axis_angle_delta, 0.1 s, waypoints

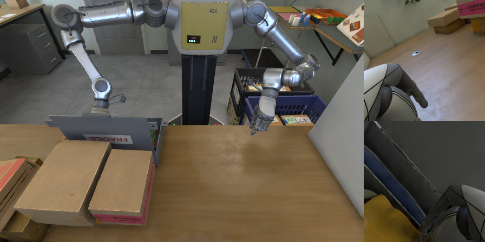R 577 -437 54, 16 -16 -97, 98 13 14, 0, tips 17 43 133, 18 59 134, 7 48 68, -11 46 60. L 527 213 94, 13 -23 -96, -98 12 -16, 16, tips 15 -28 134, 17 -73 136, 7 -47 80, -11 -43 72. Base. Camera 1099 -71 682, -72 -3 -69, -3 100 -1

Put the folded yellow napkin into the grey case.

right position: -0.2 0.0 0.4; rotation: 0.04 0.47 -0.88 0.4; thumb: -0.1 -0.7 0.1; index: -0.1 0.6 0.1; middle: 0.0 -0.3 0.8; ring: 0.0 -0.3 0.8
left position: 0.0 0.0 0.0; rotation: -1.00 -0.03 0.00 0.1; gripper: 1.6; thumb: 0.0 0.0 0.0; index: 0.0 0.0 0.0; middle: 0.0 0.1 -0.1; ring: 0.0 0.0 -0.1
base: 0.0 0.0 0.0
